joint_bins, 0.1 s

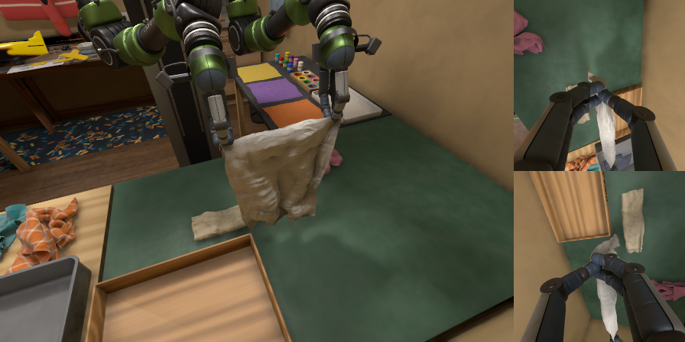R joints -34 22 94 -34 -69 -141, 632 57 343, 29 0 -96, -95 10 -29, 0, tips 0 -7 141, 12 -2 145, -12 -4 143. L joints 12 12 110 21 -68 154, 634 292 345, 30 0 -95, 93 -25 29, 0, tips 0 7 144, 12 -2 146, -12 -3 146. Torso joints 792. Base. Camera 989 11 600, -68 21 -70, 33 94 -4

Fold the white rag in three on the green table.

127 127 131 127 127 128 0 128 128 128 128 128 128 128 128 128 128 127 131 128 127 128 0 128 128 128 128 128 128 128 128 128 128 114 128 128
